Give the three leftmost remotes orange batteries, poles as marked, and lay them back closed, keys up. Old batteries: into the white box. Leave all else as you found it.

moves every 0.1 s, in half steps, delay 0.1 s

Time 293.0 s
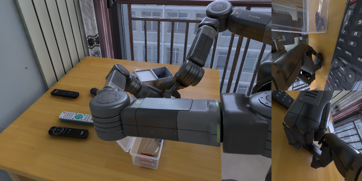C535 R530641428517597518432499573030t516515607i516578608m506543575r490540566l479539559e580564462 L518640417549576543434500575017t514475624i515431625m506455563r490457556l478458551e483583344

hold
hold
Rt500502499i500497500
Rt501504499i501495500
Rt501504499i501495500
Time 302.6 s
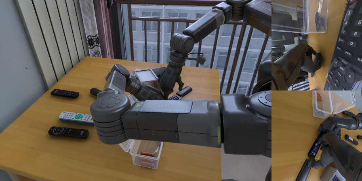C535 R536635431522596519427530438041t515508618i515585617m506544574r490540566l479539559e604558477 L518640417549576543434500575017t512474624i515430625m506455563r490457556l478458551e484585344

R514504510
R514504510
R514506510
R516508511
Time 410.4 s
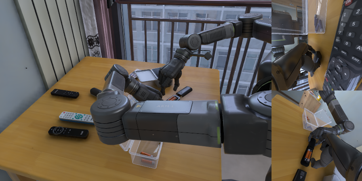C535 R530629429485598485429479432041t515508617i515585618m507543574r490540566l479539560e624581483 L517641417549576543434500575013t513467622i514423623m506455563r490457556l478458551e484586344

hold
hold
R502498499
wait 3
R511498507504522499500t500505492i500495492
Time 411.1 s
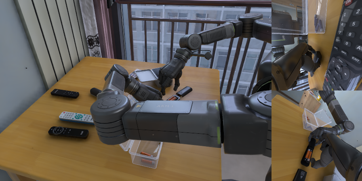C535 R530629429485598485429479432041t515508617i515585618m507543574r490540566l479539560e624581483 L517641417549576543434500575013t513467622i514423623m506455563r490457556l478458551e484586344

R519498514509542498500
R527500516511554499500t500505493i501496493
R529504516511556499500t500504500i501497500
R528508518511562497500t500499500i500500499
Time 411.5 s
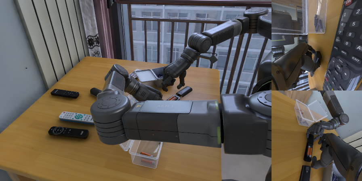C535 R534630433483598495413483454032t515514609i515580610m507543574r490540566l479539560e629577484 L517641417548576543434500575013t513467622i514423623m506455563r490457556l478458551e484586344

R528510520514566495500t500504500i500495499
R525510521512570495500t501515497i502486495m500500497r500500498l500500498
R525510521512570495500t502525493i504478491r500500497l501500497
R527510524510570492500t501498497i500504499m500500499r500500499l500500499
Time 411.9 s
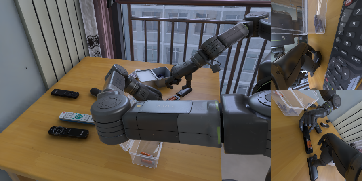C535 R540632438489599512401489502011t516528608i518565605m507543572r491540564l479539558e630582483 L517641417549576543434500575013t513467622i514423623m506455563r490457556l478458551e484586344

R527510524511568491500t500487499i498514502m499500502r500500502l500500502e448516492
R527512524509568488500t499484501l500500502e440510492
R527512524508568488500m500500502
R526512526506568485500i500501500
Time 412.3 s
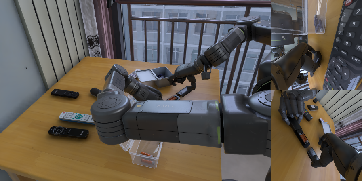C535 R545634443501598519410493542029t516517607i516578607m506543574r491540566l479539559e623585482 L517641417549576543434500575013t513467622i514423623m506455563r490457556l478458551e484586344

R526512526504566485500
R520510516503548488500
R511504507502522494500
hold
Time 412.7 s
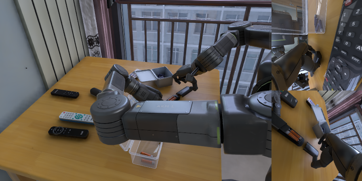C535 R550637447515597518432498573030t516516607i516578607m506543574r491540566l479539559e614589479 L517641417549576543434500575013t513467622i514423623m506455563r490457556l478458551e484586344

hold
hold
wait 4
R500518500
R500536500
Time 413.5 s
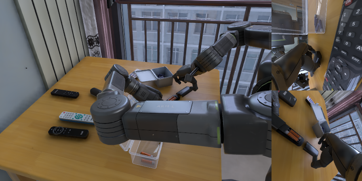C535 R550637447516597518432498574030t516516607i516578607m506543574r491540566l479539559e613589479 L517641417549576543434500575013t513467622i514423623m506455563r490457556l478458551e484586344

R502538501e503514497
R502526501e501506498
R502514499
hold
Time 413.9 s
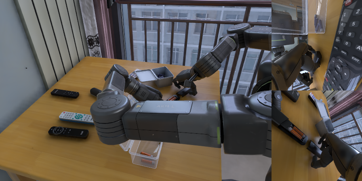C535 R550643447516597518432498573030t516516607i516578607m506543574r491540566l479539559e613592478 L517641417549576543434500575013t513467622i514423623m506455563r490457556l478458551e484586344

hold
Rt501505499i500495500
hold
R500500500t501505500i500495500
Rt501503500i501495500
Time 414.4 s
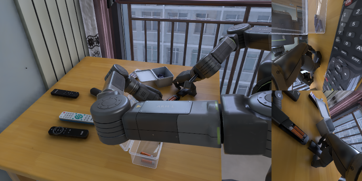C535 R550644447516597518432498574025t516519606i516575607m506543574r491540566l479539559e613592478 L517641417549576543434500575013t513467622i514423623m506455563r490457556l478458551e484586344

hold
Ri500495500
Rt500501500i500496500
Rt500497500i500500501
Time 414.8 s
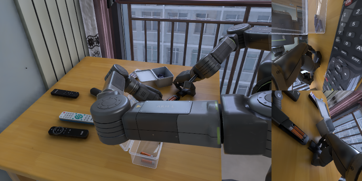C535 R550644447516597518432498574020t517522606i517570607m506543574r491540566l479539559e613592478 L517641417549576543434500575013t513467622i514423623m506455563r490457556l478458551e484586344

Rt500500499i500498500m500500498r499500499l500500499
Rt500503499i501495499m500500497r500500497l500500497
Rm500500497r500500497l501500497
Rm500500497r500500497
Rm500500497r500500497l501501498
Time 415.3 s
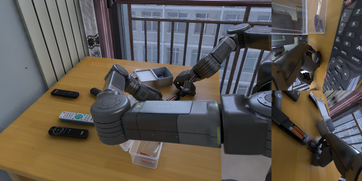C535 R550644447516597518432498574019t517522606i517569608m506543571r490540563l479539557e613592478 L517641417549576543434500575013t513467622i514423623m506455563r490457556l478458551e484586344

Rm500500497r500500497l500500498
Rm500500497r500500497l500500498 Lt507461479
R502500501m500500497l500500498
R502492501
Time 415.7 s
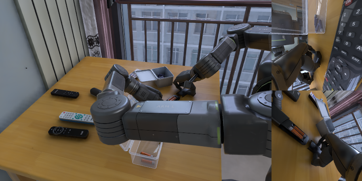C535 R550644447516597518432498574019t517522607i517570608m506543568r490540560l479540554e613592478 L517641417549576543434500575013t513467622i514423623m506455563r490457556l478458551e484586344

R502482501m500501498r500501499l500501499
R500462500i500496498l500501499
R497450495t499501499i500497499m500501500r499502500l500501500
R477462477m500500501l500500501e458464495
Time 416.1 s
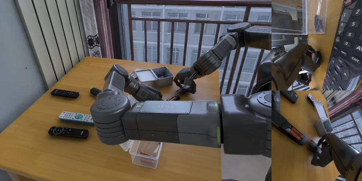C535 R550638447516597518432498574020t517522607i517570608m506544565r490541559l479541553e613590479 L517641417549576543434500575013t513467622i514423623m506455563r490457556l478458551e484586344

R456486457500498500500m500500502e426458482
R444500447r500500501e410454471
R443504445e413456464
R444504445500498500500e416454458
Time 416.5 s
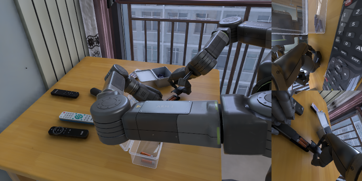C535 R542637439516597518432498573020t516522606i517570608m506544567r490541560l478541554e601583476 L517641417549576543434500575013t513467622i514423623m506455563r490457556l478458551e484586344

R448502448e427468457
R467502468e457488474
hold
R502498501
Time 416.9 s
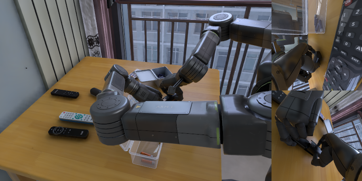C535 R533637430517597518431498572020t516522606i517570608m506544567r490541560l478541554e587577468 L517641417549576543434500575013t513467622i514423623m506455563r490457556l478458551e484586344

hold
hold
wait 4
R502512501
R501522502
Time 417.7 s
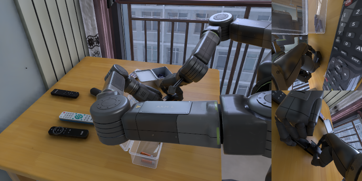C535 R533637431516597518431498572020t516522606i517570608m506544567r490541560l478541554e587577468 L517641417549576543434500575013t513467622i514423623m506455563r490457556l478458551e484586344

R502524501
R502516501
R502508499
Rl500500501
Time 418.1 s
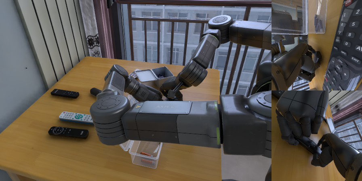C535 R533642431516597518431498572020t516522606i517570608m506544567r490541560l478541554e587579468 L517641417549576543434500575013t513467622i514423623m506455563r490457556l478458551e484586344

Rt500501500i500499500l500500501
Rt500499500i500501500l500500499
Rt500498500i500502500l500500499
Rt500497500i500503500
Rt500497500i500503500
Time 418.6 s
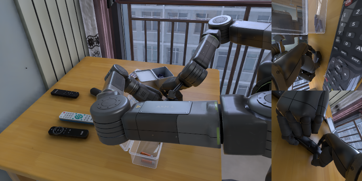C535 R533642431516597518431498572021t516521606i517571608m506544567r490541560l478541554e587580468 L517641417549576543434500575013t513467622i514423623m506455563r490457556l478458551e484586344

Rt499496500i499504500
Rt499498500i499504500m500499503r500500502l500500502
Rt500499500m500499505l500500503
Rm500500505
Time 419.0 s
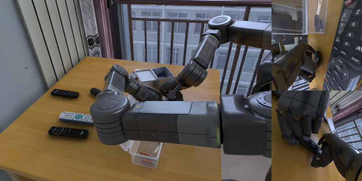C535 R533642431516597518431498572027t516517606i516576608m506544569r490541561l478540555e587580468 L517641417549576543434500575013t513467622i514423623m506455563r490457556l478458551e484586344

R502496501m500500504r500500502
R502486501r500500502l501500502
R500474500r500500502
R500478500r500500502
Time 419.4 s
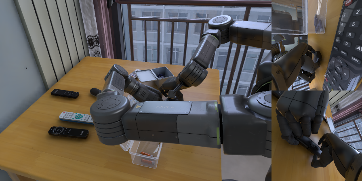C535 R533641431516597518431498572028t516517606i516577608m506543574r490541563l478540558e587578468 L517641417549576543434500575013t513467622i514423623m506455563r490457556l478458551e484586344

Rl500499501
Rr500499501
Rr500499501
Rl501499501
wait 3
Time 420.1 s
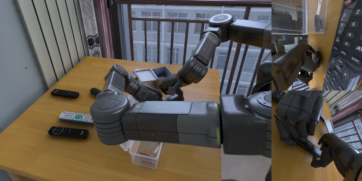C535 R533639431516597518431498572028t516517606i516577608m506543574r490540566l479539560e587578468 L517641417549576543434500575013t513467622i514423623m506455563r490457556l478458551e484586344

hold
R501498498t501506500i501494500
R499496498502500501500t501511500i501489500
R499496496t501511500i501488500
R499496496501500502500i502488500
R499496496501500502500t501504500i501495500e495488496
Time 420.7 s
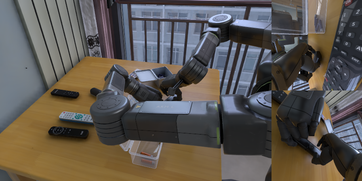C535 R533638430516597519431497572012t517528607i517565608m506543574r490540566l479539560e586578467 L517641417549576543434500575013t513467622i514423623m506455563r490457556l478458551e484586344

R499498498501500502500t500504500i500495500e493478496
R499496498t500505500i500498500e491476495
R499498498502500501500t500497499i501496499l500500499e491482495
R499496496501500502500t500498500i500499500l500501500e493490494
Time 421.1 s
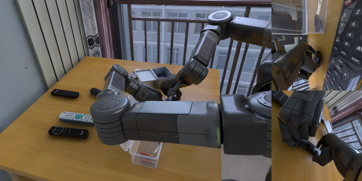C535 R532638430515597520431496572003t517533606i518559608m506543574r490540566l479539560e584574466 L517641417549576543434500575013t513467622i514423623m506455563r490457556l478458551e484586344

R499496496501500502500t500501500
Rt500502499i500498499m500500499r500500499l500500499
R499498498502500501500t500501500i500501500m500500501r500500501l500499500
R499496498t500501500i500500499m500500501r500500501
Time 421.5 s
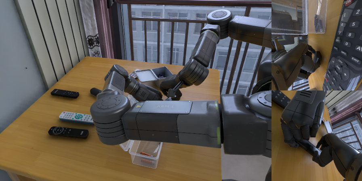C535 R532638429514597521431494572003t517533606i518558608m506543573r490540565l479539559e584573466 L517641417549576543434500575013t513467622i514423623m506455563r490457556l478458551e484586344

R499498498501500502500t500503499i500498499m500500499r500500499l501500499
R501504498t500501500i500499500m499500500r500500499l501501500
R501512498t500502499i500498499m500500499l500501499
R501514498t500501501i500502501m500500501r500500501l500500501
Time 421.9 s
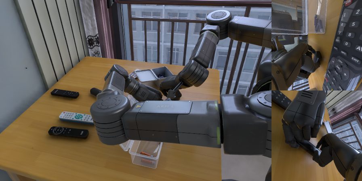C535 R531639429513597522431493572001t517534606i519557607m506543574r490540565l479539559e583574465 L517641417549576543434500575013t513467622i514423623m506455563r490457556l478458551e484586344

R502516501
R502518501
R502522501 Lt508461478
R502522501i499502502
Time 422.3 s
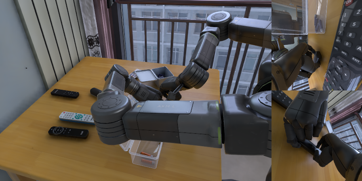C535 R531640428512597522431492572000t517536604i519558606m506543574r490540566l479539560e583575465 L517641417548576543434500575013t513467622i514423623m506455563r490457556l478458551e484586344

Rt501499502i499501502
Rt501502501i500498501m500500498r500500498l500500498
Rm500500497r500500497l501500497
Ri500498501m500500497r500500497
R504522501m500500497r500500497l501501497
R504526501m500500497r500500497
R504526501
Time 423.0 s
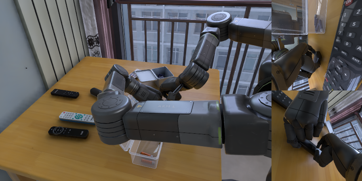C535 R531640429511597521431492572000t516537603i519557605m506543570r490540562l479540556e583575465 L517641417548576543434500575013t513467622i514423623m506455563r490457556l478458551e484586344

R504526501m500500497r500500497l500500498
hold
Rt502501502m500500497r500501498l500501498
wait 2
R504530501m500501499r499501499
R504532501
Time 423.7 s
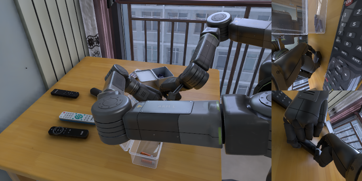C535 R531640429511597521431492572000t516537602i519557604m507544565r490541559l479541553e583576465 L517641417548576543434500575013t513467622i514423623m506455563r490457556l478458551e484586344

hold
R502532501
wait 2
R502510501t502499503i500501503r500501500
R502488501t501494504i499506503m500499504r500500502l501499502e496484499
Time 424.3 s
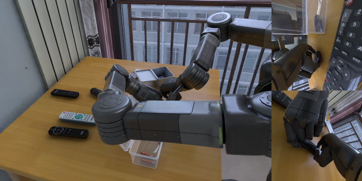C535 R531641429510597521431491572000t516537602i519557604m507544565r490541558l479541553e583576465 L517641417548576543434500575013t513467622i514423623m506455563r490457556l478458551e484586344

R502466501t501490504i498511503m500500506r500499507l500499503
R502452499t500488503i498512502m500500506l501498504
R504462499t500491503m500500506l501498503
Rt500495500r500500502l501499503
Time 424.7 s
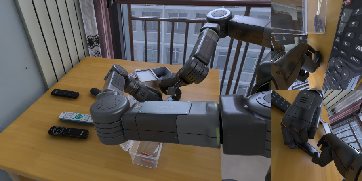C535 R531634428512597521431493572014t517527607i517568607m507544571r490540564l479539556e583572465 L517641417549576543434500575013t513467622i514422623m506455563r490457556l478458551e484586344

R502498501l500500502
Rr500500501
Rl500500501
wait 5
R524478527494474498500t500497500i500503500 L502504499t508464481i511555475
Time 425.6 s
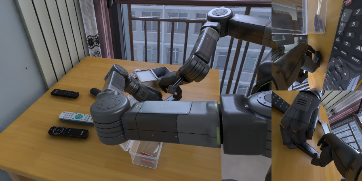C535 R531633429513597522431493572018t517524606i517570607m507544574r490540566l479539559e583571465 L517641417549576543434500575013t513467622i514422623m506455563r490457556l478458551e484586344

R547458554486448496500t498492501i499509500 L502500499t506470486i509549481m500500499r500499499l500499500
R563446571483436495500t498487508i498514508e673448589 L504496499t505477491i507543487
R564446569483434493500t498488511i498510510 L502492499t504485495i505530493
R561446564486434492500t499492508i499507508 Lt501494498i501510499l500501500
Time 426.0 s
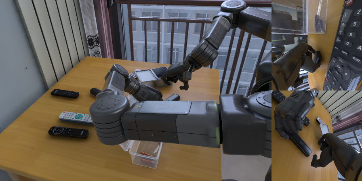C535 R538627437510598518413499550030t516516609i516578610m507544574r490540566l479539559e604564478 L517641417548577542434500575014t514468622i514423624m506455562r490457556l478458550e483586343

R559446566486432490500t499497503 L500496500t499495498i498495499m500500501r500501501
R557446565489434489500t499499501 Lt499495498i498494499
R556446567489434487500t500500501 Lt499498499i499496499
R557448565492436485500t501500500 Lt500500499i500497500
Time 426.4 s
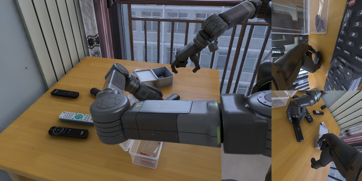C535 R552615453510599513400510500041t514508617i515585618m507544574r490540566l479539559e644559483 L517640417548577543434500575017t513470622i514421624m506455563r490458556l478459551e483585343

R557448565494434486500 L499500496t500503500i500496500
R555446563494434484500 L497502487500496500500
R556446561497434482500 L496502476500492500500t501504503i501504502m500502511r500502510l501502509
R556446561498434483500e501486498 L498500479t502502502i502506502
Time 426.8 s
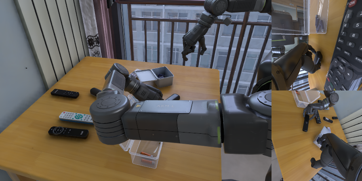C535 R562606465513598513410517461041t515508617i515585618m507544574r490540566l479539559e653560482 L517640417548577543433500574021t513472622i514417624m506455563r490458556l478459551e483585342

R553450556500438484500 Lt501500501i501506501
R536468537501458488500 Lt501497500i501505500
R515488512 Li500505500
Lt500497500i500501500
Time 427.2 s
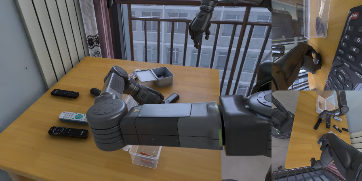C535 R572596476516597518433524429041t515508617i515585618m507544574r490540566l479539559e653557481 L516640414547577544431500573018t515474624i515423625m506457574r490460566l479461559e482586339

Lt500498500i500503500
Lt501494498i501507499m500500498r500500498l500500498
Lt501491497i501512498m500500497r500500497l501500497
Lm500500497
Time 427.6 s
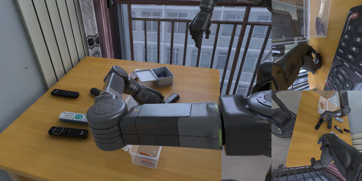C535 R572596476517597519435525429041t515508617i515585618m507544574r490540566l479539559e653557482 L516640414547577544431500573017t515473624i515425625m506457573r490460566l478461559e482586339

L499500498500498500500t501490498i501511498m500500497r500500497l501499497
Lt501489498m500500497r500500497
L501498498m500500497l500500498
Lm500500497r500500497l500500498
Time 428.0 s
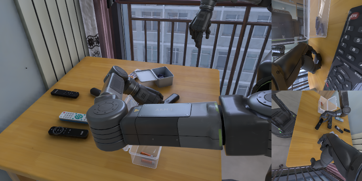C535 R572596476517597519435525429041t515508617i515585618m507544574r490540566l479539559e652557482 L516640414546577545431500572016t515472624i515426625m506457568r490460561l479460555e482586339

hold
Lm500500497r500500497l500499498
L501490498t501492498i501509499m500500497l500499498
L501478498t501493498i501508499r499499498e498484501
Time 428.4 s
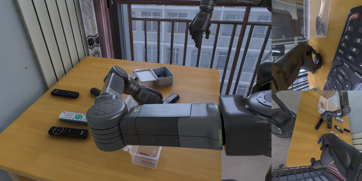C535 R572596476517597519435526429041t515508617i515585618m507544574r490540566l479539559e652557482 L516640414546577545431500572016t515472624i515426625m506456565r491460558l479459553e482586339

L504462501502500499500t501494498i501507499m500499499l500499499
L507450504505500495500t501494499i501506499r499498499
L512440508507500491500t500495499i500506499e501502498
L515436512509500488500i500505499m500500501r500499501l500501501e502506501
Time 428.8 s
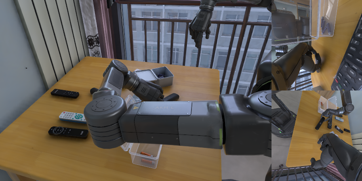C535 R572596476517597519435526429041t515508617i515585618m507544574r490540566l479539559e652557482 L517632415548575546431500572017t515473624i516426625m506456564r490458557l478458551e482583338

L522436518511502489500t500495499m500500502
L530434527514502487500e505508514
L535434530514500487500i500504500r500500501l501500501e505514518
L535440530512500487500m500500501e507514521
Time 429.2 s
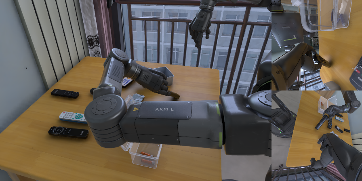C535 R572596476517597519435526429041t515508617i515585618m507544574r490540566l479539559e652557481 L522619420554566552431500573017t515473624i515426625m506456565r490458558l478459552e482583339

L527434522509500488500e507510521
L514422510508500492500l500500501e505498514
L504430501e501488504
L501460496502500499500r500500501e499488502
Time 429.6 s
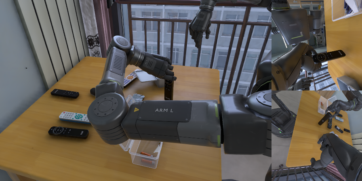C535 R572596476517597519435525429041t515508617i515585618m507544574r490540566l479539559e652557481 L527603424558559556431499572017t515473624i515425626m506456566r490458559l478459553e483584343

hold
hold
hold
hold
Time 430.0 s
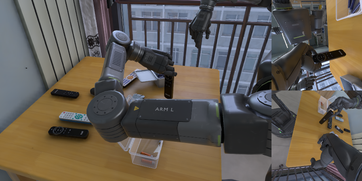C535 R572596477517597519435525429041t515508617i515585618m507544574r490540566l479539559e652557481 L527602424558559556431500572017t515473624i515425626m506456566r490458560l478459554e483583343

hold
Lt499491498i501509498m500500501
Lt500485496i502515497m500500499r500500499
Lt500484495i502517496m500500498r500500498l500500498
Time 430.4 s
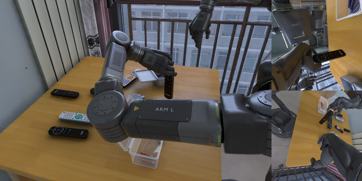C535 R572596476517597519435525429041t515508617i515585618m507544574r490540566l479539559e652557481 L527602424558559556431500572016t515473624i515426625m506456566r490458559l478459554e483583343

Lt501483495r500499497l500499498
Lm500499498
Ll500499499
Lr500500499
